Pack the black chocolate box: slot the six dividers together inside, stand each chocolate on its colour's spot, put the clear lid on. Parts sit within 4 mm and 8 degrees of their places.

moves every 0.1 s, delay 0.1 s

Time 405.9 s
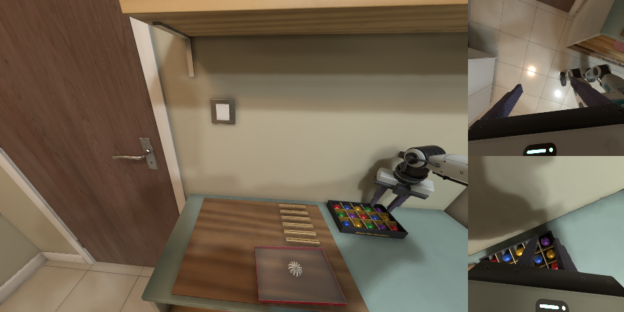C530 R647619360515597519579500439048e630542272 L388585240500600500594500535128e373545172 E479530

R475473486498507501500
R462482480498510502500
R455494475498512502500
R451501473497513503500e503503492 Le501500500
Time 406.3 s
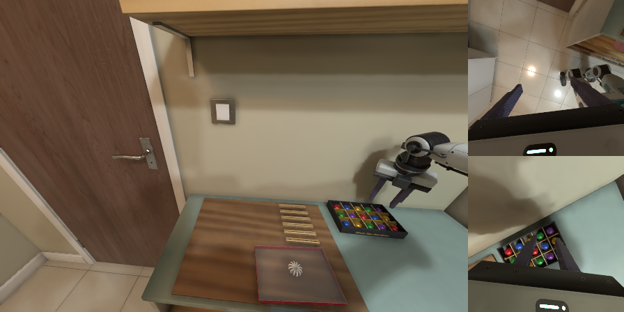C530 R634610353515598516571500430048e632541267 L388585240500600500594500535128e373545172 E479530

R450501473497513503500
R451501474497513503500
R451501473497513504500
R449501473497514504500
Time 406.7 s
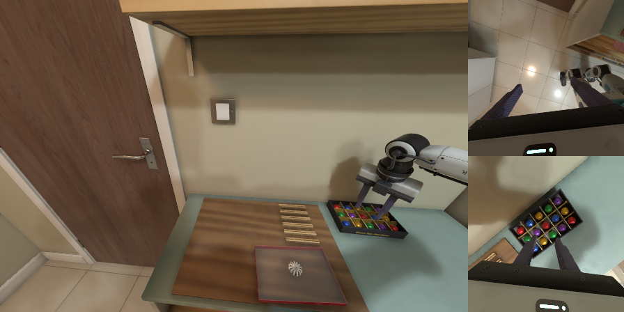C530 R613610342514598510556500417048e632541266 L388585240500600500594500535128e373545172 E479530

R449501473497514504500
R450501474498513504500
R450501474498513504500
R450501474498513504500
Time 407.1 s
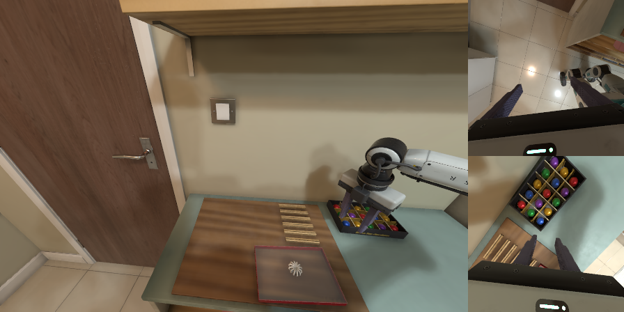C530 R590610330511599505538500408048e631541270 L388585240500600500594500535128e373545172 E479530

R450501474498513504500
R450500474499513504500
R450500474499513504500
R450500474499514504500e486498528 Le499500500
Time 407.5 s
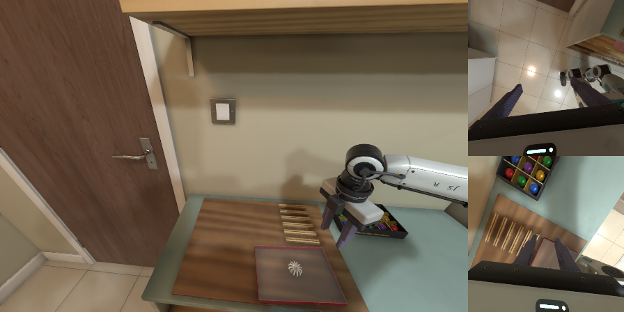C530 R568610319507600502519501402048e627542279 L388585240500600500594500535128e373545172 E479530

R451501475499514504500
R453505477499513504500
R458510479499511504500
R474514487500507503500
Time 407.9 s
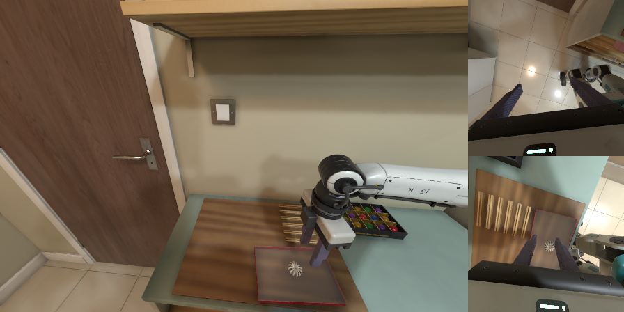C530 R547613308502600500500500400048e618543293 L388586240500600500594500535128e373546172 E479530

R490517495
R499511499
hold
R500500501
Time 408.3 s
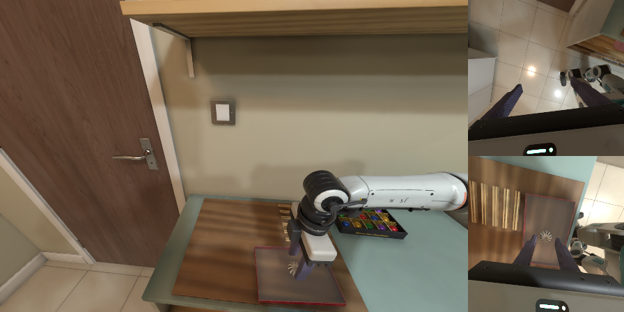C530 R542618306500600500495500400048e616545295 L388586240500600500594500535128e373546172 E479530

hold
R500501500
R501507500
R502513500
R501516500
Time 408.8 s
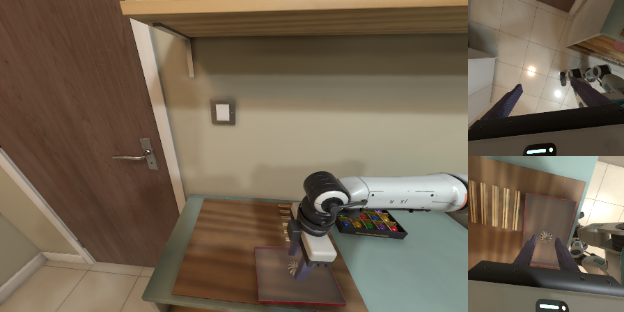C530 R543620306500600500496500400048e617546294 L388586240500600500594500535128e373546172 E479530

R500515500
R500509500
hold
R500500500
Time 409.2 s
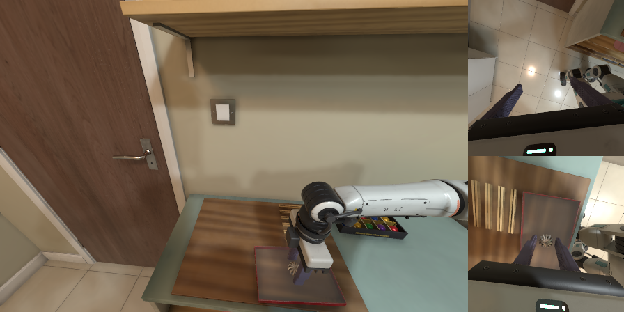C530 R543625306500600500496500400048e616547295 L388586240500600500594500535128e373546172 E479530

hold
R500500500500500500496
hold
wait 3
R500500500500500500496
